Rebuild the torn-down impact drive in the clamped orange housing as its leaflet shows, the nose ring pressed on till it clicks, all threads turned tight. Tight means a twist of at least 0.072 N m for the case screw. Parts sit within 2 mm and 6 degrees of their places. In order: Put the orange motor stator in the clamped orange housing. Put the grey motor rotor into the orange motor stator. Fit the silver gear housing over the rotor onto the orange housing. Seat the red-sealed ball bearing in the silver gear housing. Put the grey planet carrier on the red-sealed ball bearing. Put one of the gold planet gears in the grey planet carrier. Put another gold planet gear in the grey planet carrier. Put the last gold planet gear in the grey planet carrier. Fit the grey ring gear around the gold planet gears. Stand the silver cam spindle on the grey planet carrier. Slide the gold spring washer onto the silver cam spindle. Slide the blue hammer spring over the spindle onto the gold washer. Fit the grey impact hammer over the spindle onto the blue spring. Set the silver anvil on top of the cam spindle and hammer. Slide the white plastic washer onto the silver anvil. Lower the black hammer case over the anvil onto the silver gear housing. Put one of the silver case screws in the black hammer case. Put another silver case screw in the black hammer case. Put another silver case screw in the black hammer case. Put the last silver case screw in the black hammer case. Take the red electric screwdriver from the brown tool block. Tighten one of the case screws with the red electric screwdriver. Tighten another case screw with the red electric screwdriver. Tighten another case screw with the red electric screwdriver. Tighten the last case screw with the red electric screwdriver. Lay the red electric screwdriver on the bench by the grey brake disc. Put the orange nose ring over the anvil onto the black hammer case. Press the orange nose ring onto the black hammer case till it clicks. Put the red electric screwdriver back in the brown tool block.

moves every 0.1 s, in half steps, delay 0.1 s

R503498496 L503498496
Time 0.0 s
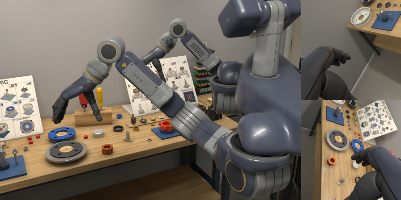C520 R496598571500600500400500510096t515488623i521606624m504606625r487607622l472604602e577600574 L444595477500600500600500490096t515512623i521394624m504394625r487393622l472396602e525596467

R503494496 L503494496
R501482497e500486500 L501482497e500484500
R502468499e500470500 L501468497e500468500
R504456498e498460501 L503456496e497458499
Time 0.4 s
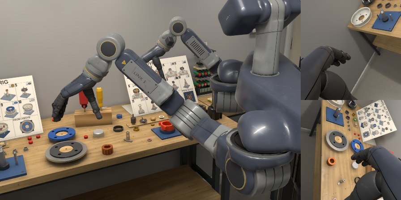C520 R496595571500600500400500510096t515488623i521606624m504606625r487607622l472604602e576598574 L444592477500600500600500490096t515512623i521394624m504394625r487393622l472396602e525595467

R503452496e496458502 L504452498e497458499
R503460496e496466502 L503462496e499464498
R503468496e498472501 L503470496e499470498
R501470497e500472500 L502470499e499472498
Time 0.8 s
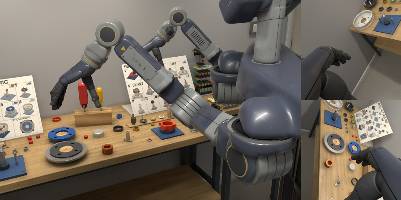C520 R496585571500600500400500510096t515488623i521606624m504606625r487607622l472604602e576588574 L444582477500600500600500491096t515512623i521394624m504394625r487393622l472396602e524584467

R501464497e500466500 L502464499e500466500
R504466498e500468500 L503466496e500466500
R504468498e500472500 L503468496e500470500
R503470496e500474500 L503470496e499472498
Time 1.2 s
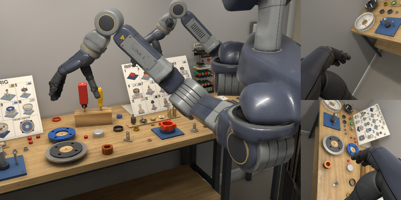C520 R496579571500600500400500510096t515488623i521606624m504606625r487607622l472604602e576582574 L444576477500600500600500490096t515512623i521394624m504394625r487393622l472396602e524579467

R503464496e500466500 L503464496e499466498
R501460497e500462500 L503462496e500462500
R503466496e502468499 L504468498e503466501
R503482496e502482499 L504484498e503480501
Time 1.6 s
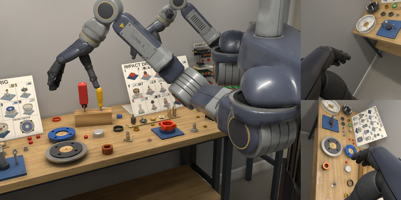C520 R496571571500600500400500510096t515488623i521606624m504606625r487607622l472604602e576574574 L444568477500600500600500491096t515512623i521394624m504394625r487393622l472396602e524571467

hold
hold
L501496497
hold
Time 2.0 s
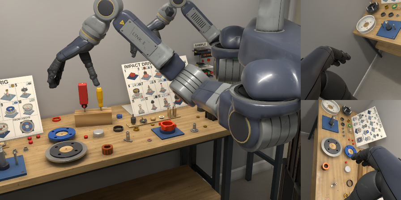C520 R496570571500600500400500510096t515488623i521606624m504606625r487607622l472604602e577572574 L444567477500600500600500490096t515512623i521394624m504394625r487393622l472396602e525569467

hold
hold
L502496495501500502500
L495494491502502504500e488506495
L490492485504504503500e479506491
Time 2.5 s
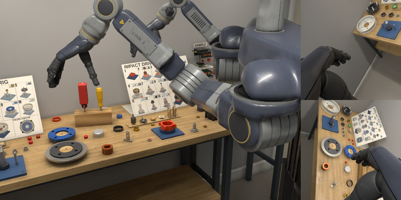C520 R496570571500600500400500510096t515488623i521606624m504606625r487607622l472604602e577572574 L443567477499600500600501490096t515512623i521394624m504394625r487393622l472396602e524569467

L487490480505504504500e474504489
L483486477504506507500e473508488
R504498498 L480482472504508507500e464516481
L480480468503510510500e457518476
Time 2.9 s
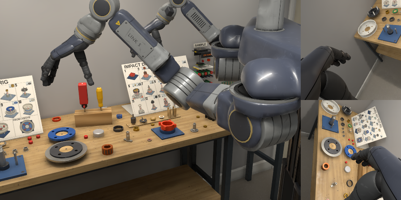C520 R496570571500600500400500510096t515488623i521606624m504606625r487607622l472604602e577572574 L439564473496600503599505486096t515512623i521394624m504394625r487393622l472396602e517571464

L479476466504512511500e455518472
L478474464503514514500e449518466
L479474461500518516500e449522462
L482474460499520519500e449522457
